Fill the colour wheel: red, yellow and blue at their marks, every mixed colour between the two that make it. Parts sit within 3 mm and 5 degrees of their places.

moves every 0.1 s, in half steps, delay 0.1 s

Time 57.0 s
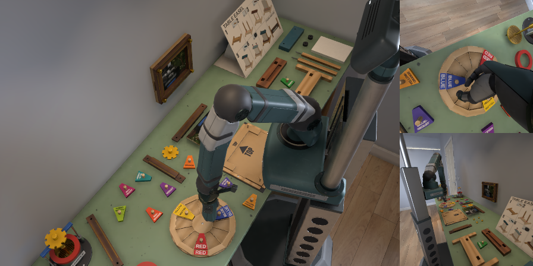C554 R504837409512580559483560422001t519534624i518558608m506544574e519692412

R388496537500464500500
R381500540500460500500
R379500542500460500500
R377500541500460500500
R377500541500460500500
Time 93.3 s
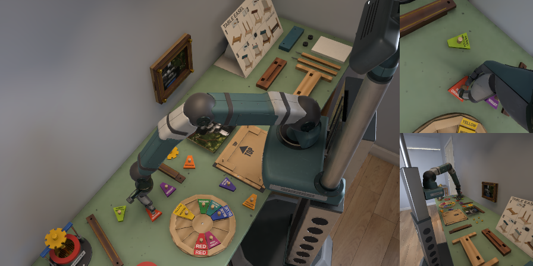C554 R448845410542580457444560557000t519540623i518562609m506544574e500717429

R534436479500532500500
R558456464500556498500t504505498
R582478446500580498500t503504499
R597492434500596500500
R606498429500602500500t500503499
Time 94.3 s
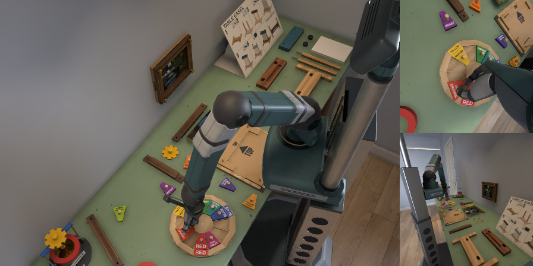C554 R485838383467580450543560567000t524540622i518561609m506544574e520697405

R507540495500510500500
R500526500
R500512500
hold
hold
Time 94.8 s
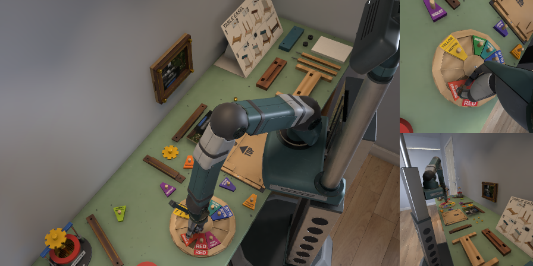C554 R486844382465580451546560565000t524540622i518561609m506544574e518702402

R500500502
hold
hold
R500500500500486500500
R500500502500472500500
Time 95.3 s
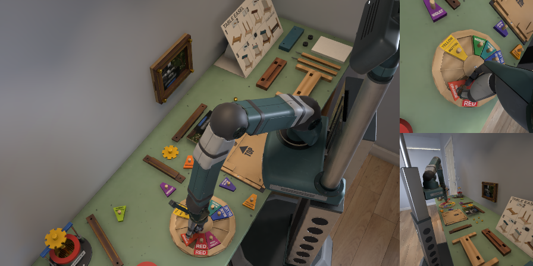C554 R486845382467580450544560567000t524540622i518561609m506544574e518702403

R500500504500466500500
R500500502500466500500
R500500502500466500500
R500500502500466500500
R498500502500466500500
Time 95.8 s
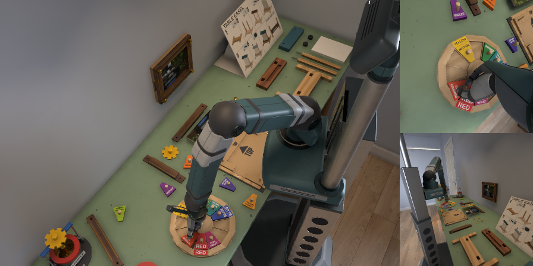C554 R487845382485580442520560577000t524540622i518561609m506544574e517702404

R498500502500468500500
R500500502500482500500
R500500500500494500500
R500504500
R500510500
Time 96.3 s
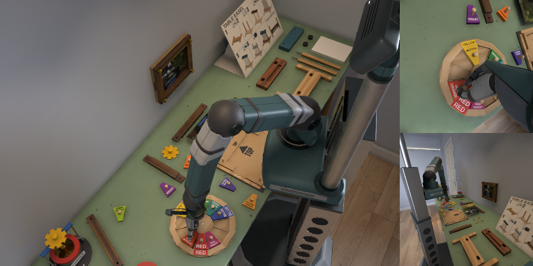C554 R487845383494580440508560580000t524540622i518561609m506544574e516702405

R502510502
R502508502
R502508500
R500510500
R500510498
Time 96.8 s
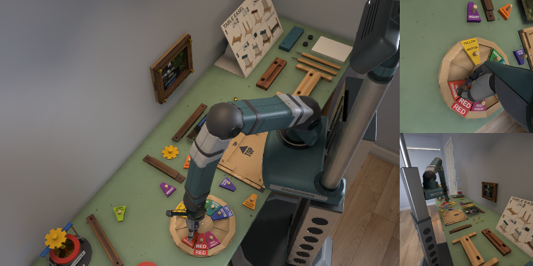C554 R487848383494580440508560580000t524540622i518561608m506544574e515704404

R500510498
Rt500504499
hold
hold
Rt499496500
Rt500496500
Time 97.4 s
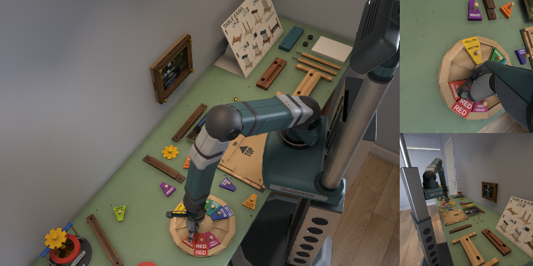C554 R487849382494580440508560580000t524538623i518560608m506544574e514705404

hold
hold
Rt498499500
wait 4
R500492500
R498482500
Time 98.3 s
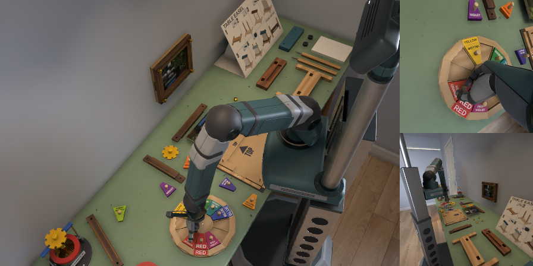C554 R487848383494580440509560580002t522535623i518559608m506544574e515705404

R496460500
R492444503t499500501
R473450511
R450466521500498500500
R418482532500496500500
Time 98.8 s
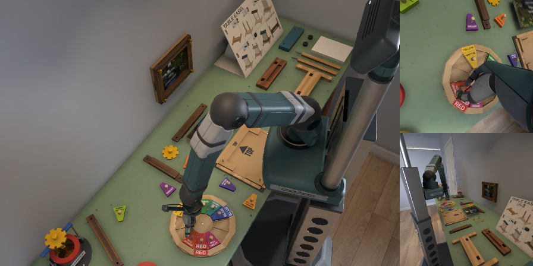C554 R481837385494580440508560580002t521534624i518559608m506544574e517697410

R397494540
R387500542500498500500
R385500544500496500500
R383500546500496502500
R383500546500496502500
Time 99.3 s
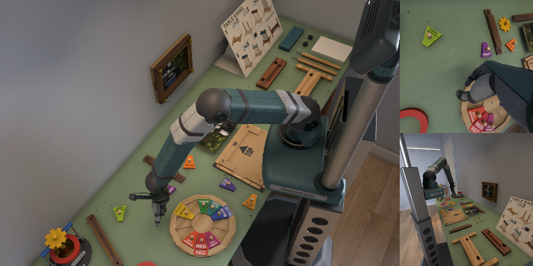C554 R451836396497580440505560580002t521534624i518559608m506544574e506707420

R385500544
R385502544500498502500
R391504541500496502500
R402508536
R427520527500498502500
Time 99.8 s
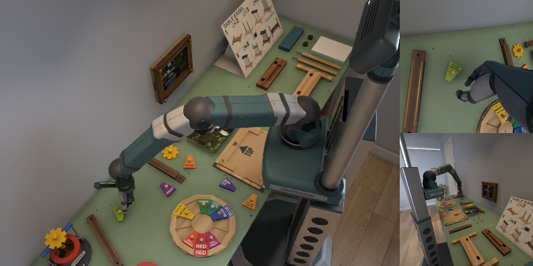C554 R423837407499580440503560580002t521534624i518559608m506544574e498723427

R454530517
R479526508
R494518501
hold
hold
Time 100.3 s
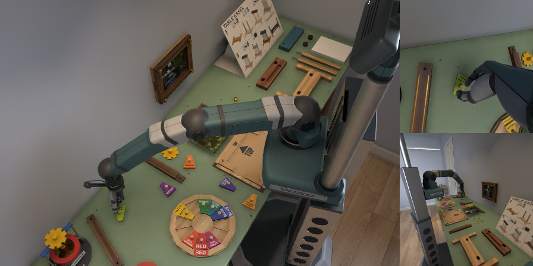C554 R415843410499580440502560580002t521534624i518559608m506544574e495740430

R500500500
hold
R500502500
R502510498
R504518496
R502526496
R500528498
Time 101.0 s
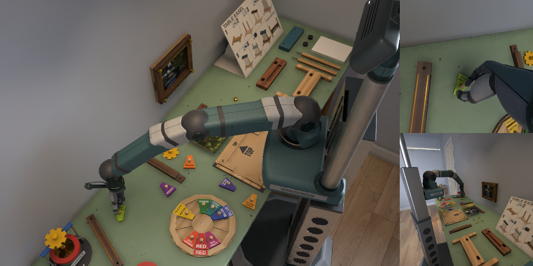C554 R415845410499580440502560580002t521534624i518559608m506544574e495741430

R500526500
R500520500
hold
R500502500
hold
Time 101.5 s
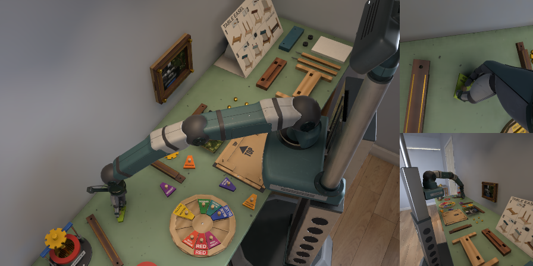C554 R415851409498580440502560580002t521534624i518559608m506544574e495747430

hold
Rt497496500
Rt497506499
Rt498509498
hold
Rt502509498
Rt502509498
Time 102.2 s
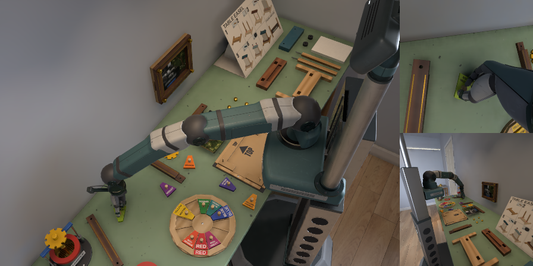C554 R415851409498580440502560580000t518538623i518560608m506544574e495747430

hold
hold
Rt501507498
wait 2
R500494502
R500482502
R502454500
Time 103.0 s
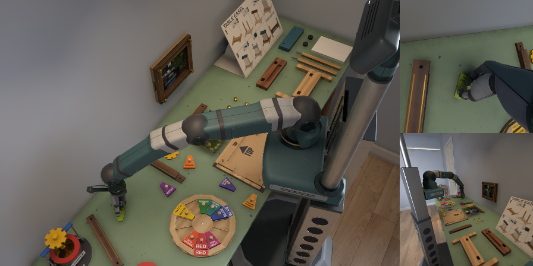C554 R415850410499580440502560580000t519540624i518561609m506544574e495746430

R510434499500498500500t503505498
R532434501500494500500t504505498
R560452504500492498500
R590472505500488498500t501504499
R612490506500484500500t498504499
